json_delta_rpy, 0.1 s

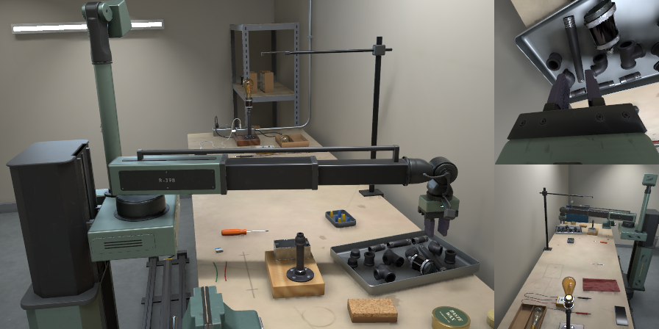R 900 -136 110, 0 0 -100, -100 3 0, 29. Base. Camera 238 -1284 705, 10 95 -30, 99 -11 -3

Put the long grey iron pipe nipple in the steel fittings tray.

{"arm": {"position": {"x": 0.0, "y": 0.0, "z": 9.5}}}
